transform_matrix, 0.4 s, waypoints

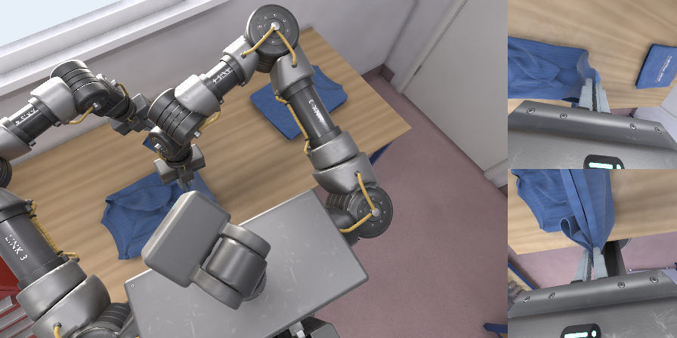R 356 42 296, -9 14 -99, 8 -99 -15, 6. L 570 65 295, 8 -27 -96, 7 -96 28, 4. Base. Camera 13 -8 1021, 37 -17 -91, -45 -89 -2
right matrix: 0.993 0.075 -0.087 0.356 0.087 -0.986 0.143 0.042 -0.075 -0.150 -0.986 0.296; gripper: 0.006
left matrix: 0.994 0.068 0.085 0.570 0.089 -0.958 -0.272 0.065 0.063 0.278 -0.958 0.295; gripper: 0.004
base: 0.000 0.000 0.000

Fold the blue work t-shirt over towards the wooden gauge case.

right matrix: 0.993 0.071 -0.098 0.350 0.084 -0.987 0.138 0.102 -0.087 -0.145 -0.986 0.286; gripper: 0.007
left matrix: 0.993 0.049 0.103 0.562 0.081 -0.938 -0.336 0.125 0.080 0.342 -0.936 0.286; gripper: 0.000
